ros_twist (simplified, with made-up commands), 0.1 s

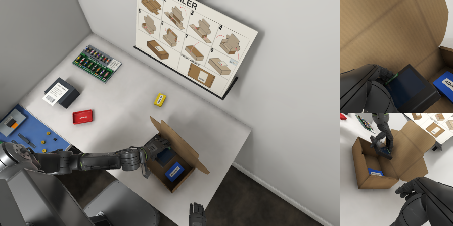R 344 -261 131, 13 11 -98, 74 65 17, 78, tips 12 -6 105, 18 85 106, 3 85 105, -11 85 102, -24 84 88. L 437 19 105, 15 -11 -98, -99 2 -15, 81, tips 13 9 103, 18 -93 103, 3 -89 105, -11 -89 102, -23 -83 88. Base. Camera 321 -158 1112, 26 27 -93, 72 -70 0

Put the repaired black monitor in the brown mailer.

right_twist: {linear: {x: 0.000, y: 0.000, z: 0.000}, angular: {x: 0.00, y: 0.00, z: 0.00}}
right_gripper: {position: 0.078}
right_thumb: {thumb_x: 0.000, thumb_y: 0.000, thumb_z: 0.000}
right_index: {index_x: 0.000, index_y: 0.000, index_z: 0.000}
right_middle: {middle_x: 0.000, middle_y: 0.000, middle_z: 0.000}
right_ring: {ring_x: 0.000, ring_y: 0.000, ring_z: 0.000}
right_little: {little_x: 0.000, little_y: 0.000, little_z: 0.000}
left_twist: {linear: {x: 0.000, y: 0.000, z: 0.000}, angular: {x: 0.01, y: -0.02, z: 0.06}}
left_gripper: {position: 0.072}
left_thumb: {thumb_x: 0.000, thumb_y: 0.000, thumb_z: 0.000}
left_index: {index_x: 0.000, index_y: 0.000, index_z: 0.000}
left_middle: {middle_x: 0.000, middle_y: 0.000, middle_z: 0.000}
left_ring: {ring_x: 0.000, ring_y: 0.000, ring_z: 0.000}
left_little: {little_x: 0.000, little_y: 0.000, little_z: 0.000}
cmd_vel: {linear: {x: 0.000, y: 0.000}, angular: {z: 0.00}}
